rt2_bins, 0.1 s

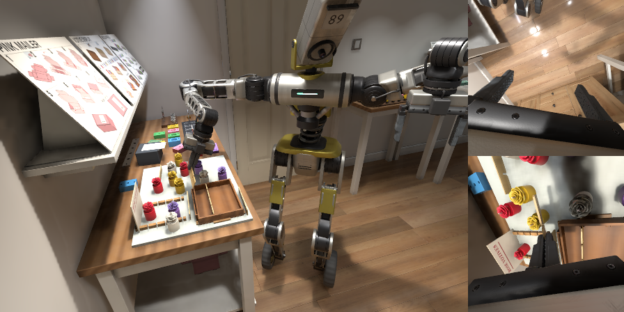R 367 -388 124, 28 -33 -90, -55 71 -43, 2. L 330 331 303, 0 0 -100, 0 100 0, 110. Base. Camera 1065 116 597, -81 -37 -46, -38 92 -7

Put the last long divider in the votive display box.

0 129 147 128 131 130 127 255 128 128 128 128 128 128 0 128 128 128
